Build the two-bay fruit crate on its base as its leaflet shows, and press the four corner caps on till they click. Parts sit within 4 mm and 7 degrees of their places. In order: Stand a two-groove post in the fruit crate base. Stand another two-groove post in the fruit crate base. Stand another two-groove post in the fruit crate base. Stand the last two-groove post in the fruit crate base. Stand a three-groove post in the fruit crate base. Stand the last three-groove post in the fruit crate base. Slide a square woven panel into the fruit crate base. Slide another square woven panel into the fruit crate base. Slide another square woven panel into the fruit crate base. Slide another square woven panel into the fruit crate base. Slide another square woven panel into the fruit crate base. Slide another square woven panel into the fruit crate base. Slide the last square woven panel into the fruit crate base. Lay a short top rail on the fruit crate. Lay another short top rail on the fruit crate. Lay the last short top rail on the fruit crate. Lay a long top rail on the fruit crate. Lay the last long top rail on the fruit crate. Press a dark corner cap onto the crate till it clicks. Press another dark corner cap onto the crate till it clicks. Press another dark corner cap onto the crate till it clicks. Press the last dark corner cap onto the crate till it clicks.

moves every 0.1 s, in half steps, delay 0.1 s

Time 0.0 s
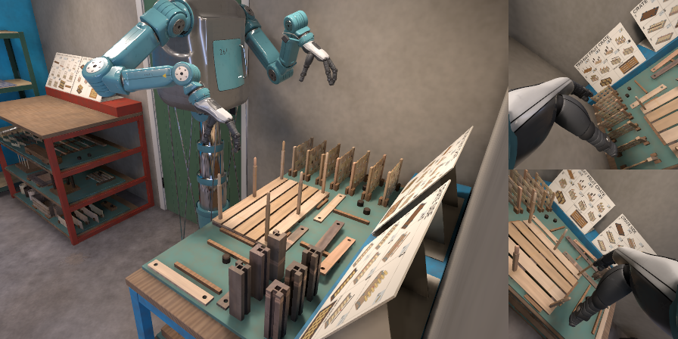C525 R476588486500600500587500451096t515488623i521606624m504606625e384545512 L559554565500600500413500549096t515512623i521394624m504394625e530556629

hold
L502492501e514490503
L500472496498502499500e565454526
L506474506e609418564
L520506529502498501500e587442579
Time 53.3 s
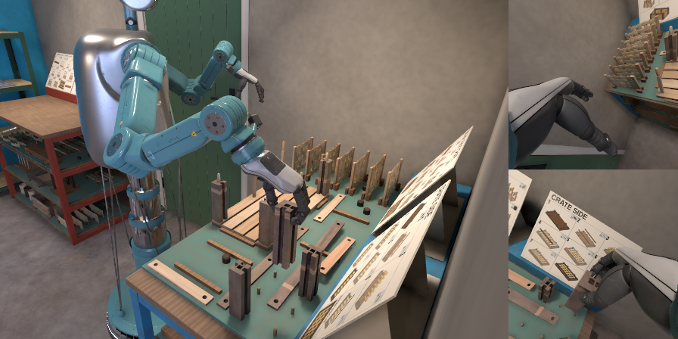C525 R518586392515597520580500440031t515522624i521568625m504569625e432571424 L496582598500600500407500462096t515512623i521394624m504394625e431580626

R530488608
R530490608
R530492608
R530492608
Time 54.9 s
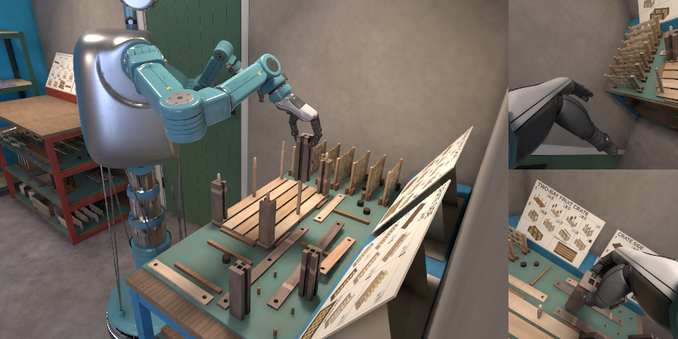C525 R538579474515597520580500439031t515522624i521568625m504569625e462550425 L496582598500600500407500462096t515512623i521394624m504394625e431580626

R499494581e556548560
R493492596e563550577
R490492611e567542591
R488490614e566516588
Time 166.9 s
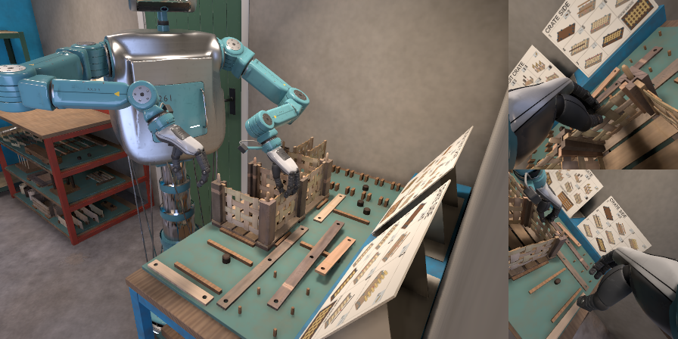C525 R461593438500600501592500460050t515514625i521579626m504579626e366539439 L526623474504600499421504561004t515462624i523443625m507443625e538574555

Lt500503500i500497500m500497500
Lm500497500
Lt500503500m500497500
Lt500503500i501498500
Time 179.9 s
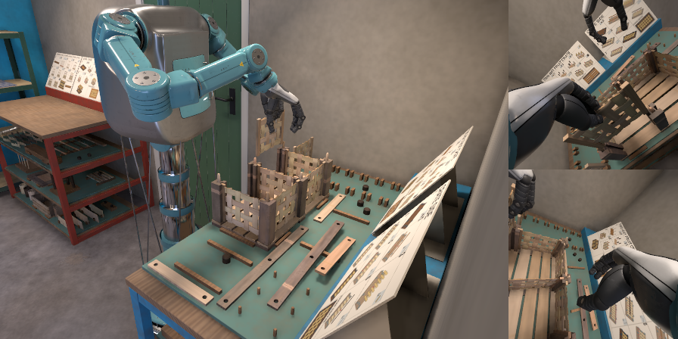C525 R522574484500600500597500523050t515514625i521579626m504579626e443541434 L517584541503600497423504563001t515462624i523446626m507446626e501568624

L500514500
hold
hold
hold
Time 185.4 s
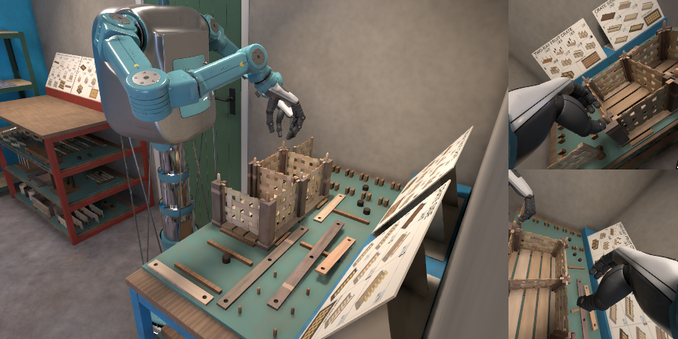C525 R522574484500600500597500523050t515514625i521579626m504579626e443541434 L534607564487597480422502562026t515473625i524432626m506433626e492555654

L567516594481498517500
L568518592481498517500
L567518586481498517500
L557522575483498514500
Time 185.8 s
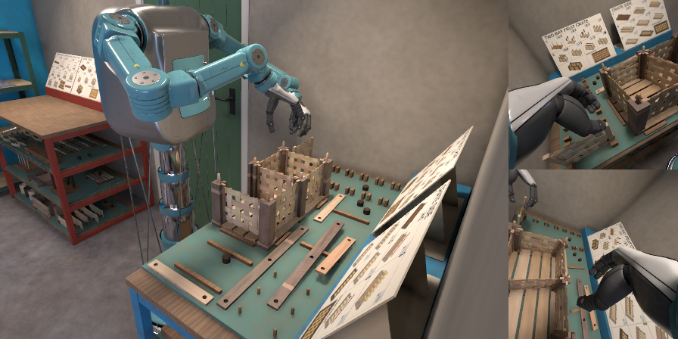C525 R522574484500600500597500523050t515514625i521579626m504579626e443541434 L548611583475591468421500561026t515473625i524432626m506433626e492544661

L543526560487500511500
L531530544492500507500
L520530527
L509524512
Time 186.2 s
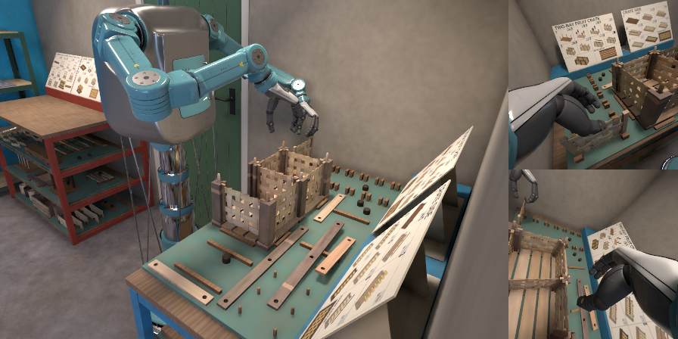C525 R522574484500600500597500523050t515514625i521579626m504579626e443541434 L556616594469586460420499560026t515473625i524432626m506433626e493549658

L503512504500500500500
hold
hold
L501512498
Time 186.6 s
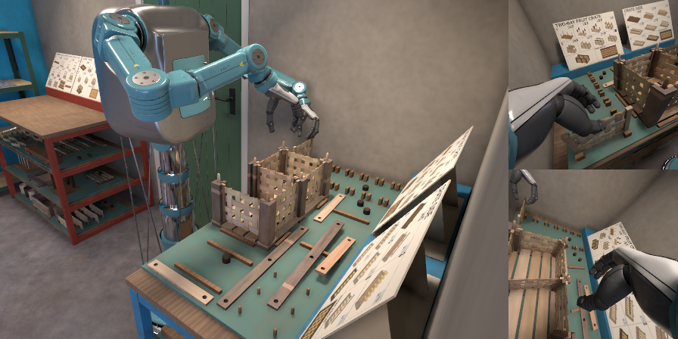C525 R522574484500600500597500523050t515514625i521579626m504579626e443541434 L557618595469586460420499560026t515473625i524432626m506433626e493551656

L504526497
L504534497
L503534499t501495500i500504500m500504500
L501532498501500498500t501495499i500503499m500503499
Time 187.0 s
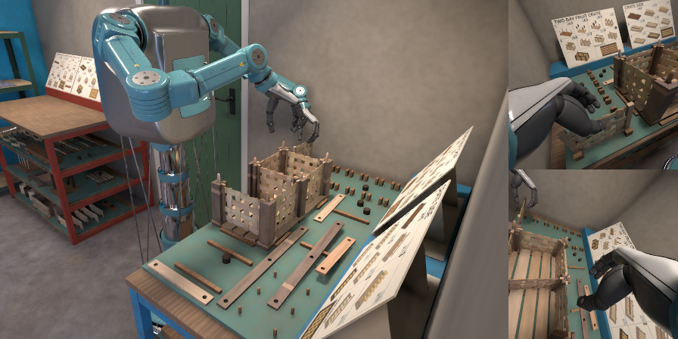C525 R522574484500600500597500523050t515514625i521579626m504579626e443541434 L558622595469586460420499560026t515473625i524432626m506433626e494554654

L501526498t501491498i499505499m500505498
L502518501t500498499i500502499m500502499
L500512500t500495499i500503499m500503499
Lt500492498i500504499m500504499
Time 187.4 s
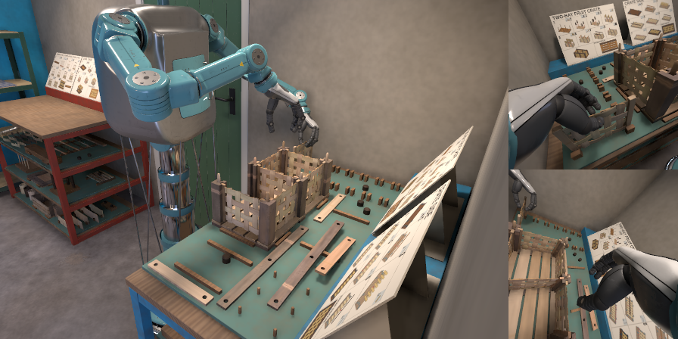C525 R522574484500600500597500523050t515514625i521579626m504579626e443541434 L558628595469587460420500561014t516466623i524438625m506438625e494557651

Lt501490497i499505499m500505498
Lt500504501i500498501m500500501
Lt499508503i501498502m500499502
Lt500503502i500498501m500499501
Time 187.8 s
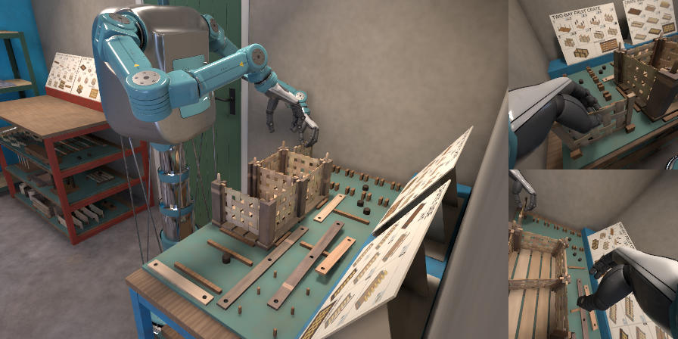C525 R522574484500600500597500523050t515514625i521579626m504579626e443541434 L558629595469587460420500560008t516463623i523439625m507440624e494558650

Lt501493498i499503499m500503499
Lt500498500i500503500m500502500
Lt500498501i501504501m500504501
Lm500504501
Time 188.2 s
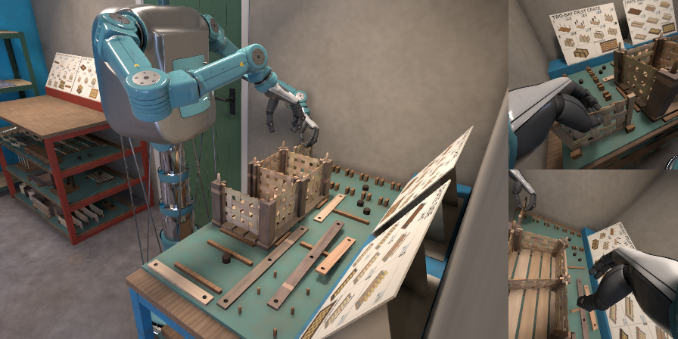C525 R522574484500600500597500523050t515514625i521579626m504579626e443541434 L558629595469587460420500560006t516462623i523441625m507442625e494558650

Lt500497501i500506500m500505500
Lt499500500i500507500m500501500
Lt500495498i499503498m500503498
Lt501489496i498504498m499504498
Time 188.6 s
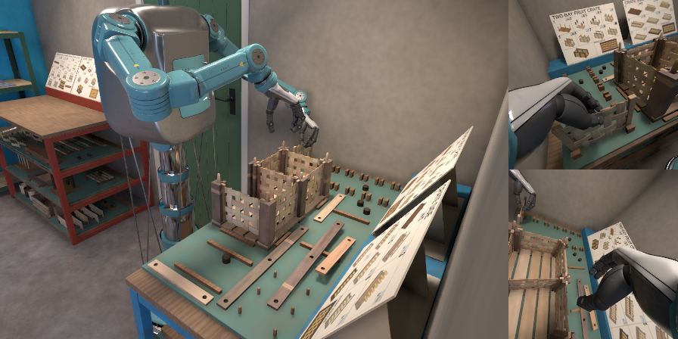C525 R522574484500600500597500523050t515514625i521579626m504579626e443541434 L558629595469587460420500560003t515463625i525446627m507445626e494558650

Lt502484494i498504497m499506497
L500496500
L500480500i499506497
L500458500t501487496
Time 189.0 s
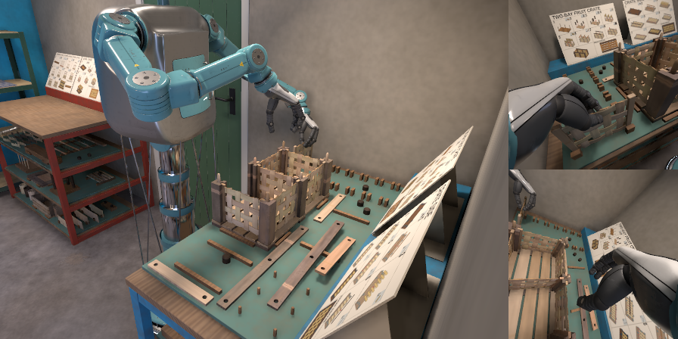C525 R522574484500600500597500523050t515514625i521579626m504579626e443541434 L558628595469587460420500560001t515461624i524445625m506445625e494558651

L500432500m500507497
L500410500
L499396497e500438541
L498390492498500499500e502434538
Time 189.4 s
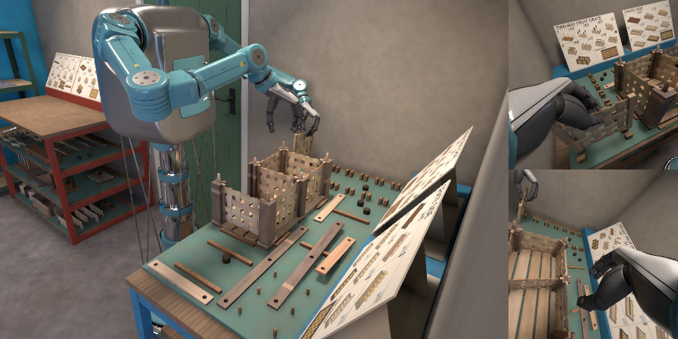C525 R522574484500600500597500523050t515514625i521579626m504579626e443541434 L558616595470587461420500560001t515461624i524445625m507445625e493550657

L490392476
L485400457
L476420435
L471438416
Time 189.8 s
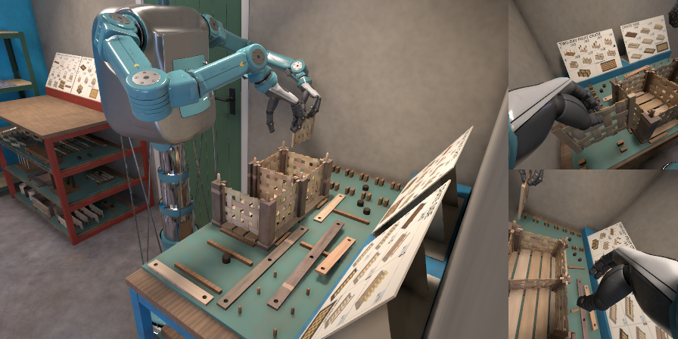C525 R522574484500600500597500523050t515514625i521579626m504579626e443541434 L556592588471587460420500560001t515461624i524445625m507445625e494538663

L467458402498500499500
L463474396
L463484393497498501500
L460486394497498501500
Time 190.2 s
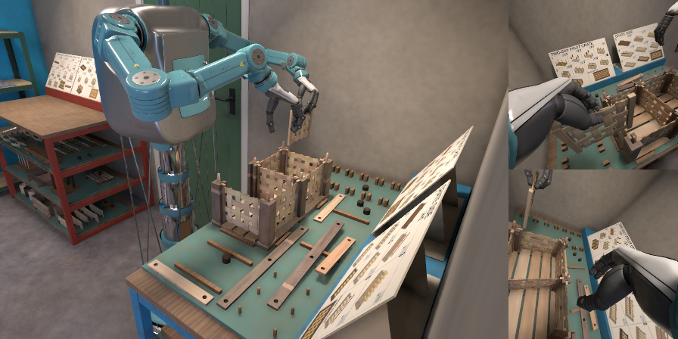C525 R522574484499600500597500523050t515514625i521579626m504579626e443541434 L548584568471587460420501560001t515461624i524445625m507445625e497539660

L457486395
L453486399498500499500
L446486402
L437486406
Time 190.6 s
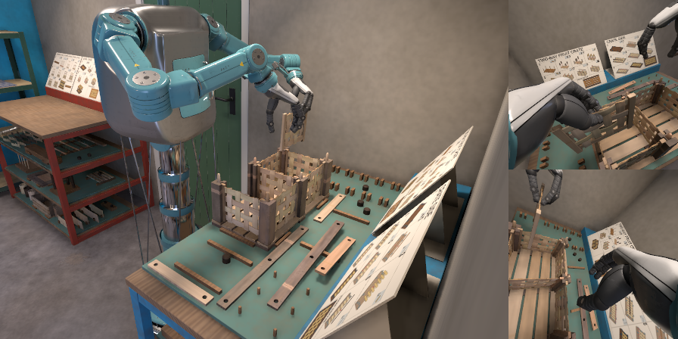C525 R522574484499600500597500523050t515514625i521579626m504579626e443541434 L539581547471586459420502560001t515461624i524445625m507445625e503547649

L430486412499498497500
L424486418
L416486425
L411488429
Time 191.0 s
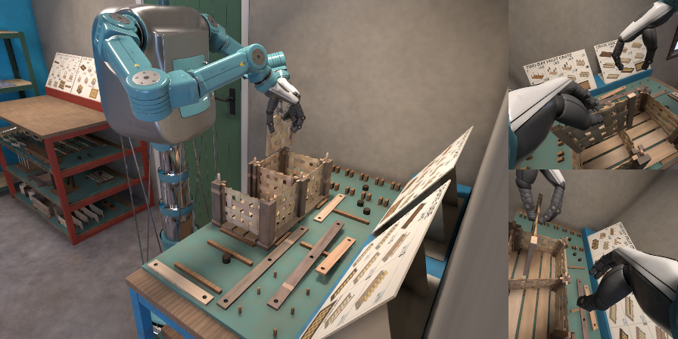C525 R522574484499600500597500523050t515514625i521579626m504579626e443541434 L526579531473587458419503559001t515461624i524445625m507445625e507555636

L410488431498500499500e505532423
L411488433
L412490436
L417494439t502486495i499505499
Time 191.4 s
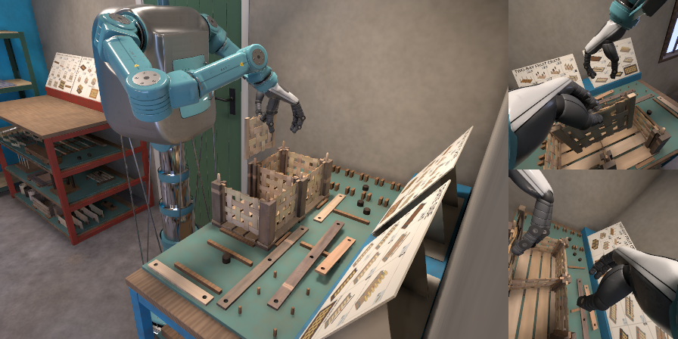C525 R522574484499600500597500523050t515514625i521579626m504579626e443541434 L505576515473587458419504559001t515461624i524445625m507445625e507563620

L427502446500500500500
L442510457
L461520472
L477524483
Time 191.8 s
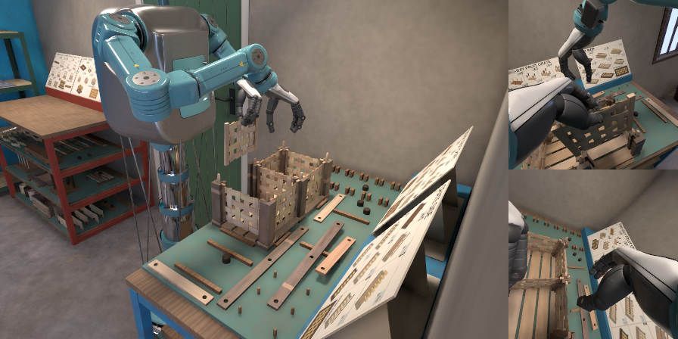C525 R522574484500600500597500523050t515514625i521579626m504579626e443541434 L491577504473587458419504559001t516461624i524444626m507445626e504568604

L490516493
L496506498
hold
hold
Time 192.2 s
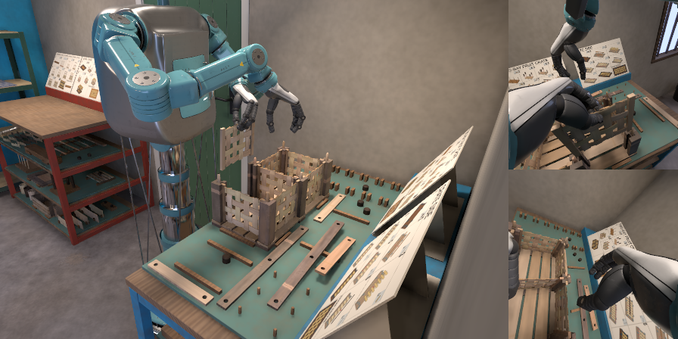C525 R522574484500600500597500523050t515514625i521579626m504579626e443541434 L489580503473587458419504559001t516461624i524444626m507445626e501570602

hold
L498506504499502497500
L496514507497506494500
L497524505
L499530502
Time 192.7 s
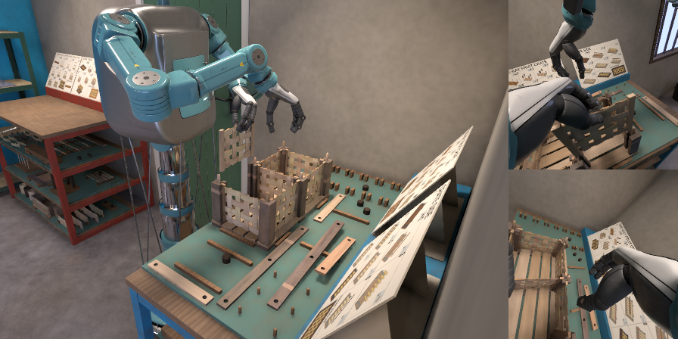C525 R522574484500600500597500523050t515514625i521579626m504579626e443541434 L488582504475587457421507561001t516461624i524444626m507445626e501571604

L500532500
L500526500e496502511
hold
hold
